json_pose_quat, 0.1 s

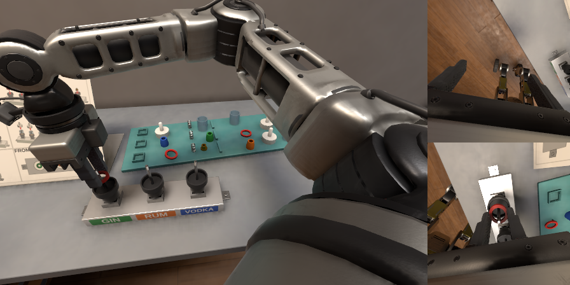R 422 -83 1002, 0 0 -100, 79 -62 0, 29. L 452 251 1178, 0 0 -100, 0 -100 0, 110. Base. Head -47 41. Camera 97 -62 1284, 51 -56 -65, -74 -68 0
{"right": {"position": [0.422, -0.083, 1.002], "rotation": [0.000, 0.899, 0.437, -0.002], "gripper": 0.029}, "left": {"position": [0.452, 0.251, 1.178], "rotation": [0.000, 1.000, 0.001, 0.000], "gripper": 0.110}, "base": [0.000, 0.000, 0.000], "head": [-0.826, 0.709]}

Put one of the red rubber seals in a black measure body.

{"right": {"position": [0.423, -0.083, 0.997], "rotation": [0.000, 0.899, 0.437, 0.000], "gripper": 0.027}}
